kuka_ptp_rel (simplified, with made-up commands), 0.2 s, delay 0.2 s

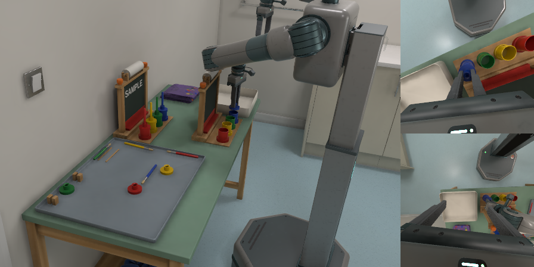R joints 105 75 -91 131 -79 97 -123, 423 -385 1190, 1 0 -100, 0 100 0, 128. L joints 68 -11 -100 78 69 -80 88, 470 -206 870, 0 0 -100, 8 100 0, 23. Torso joints 850. Base. Camera -208 1606 1671, 38 -80 -46, -89 -46 6

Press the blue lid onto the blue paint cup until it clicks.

L: PTP_REL {A1 -0.07, A2 -0.25, A3 -0.26, A4 -0.29, A5 -0.19, A6 -0.16, A7 0.08}
L: GRIP(0.4)
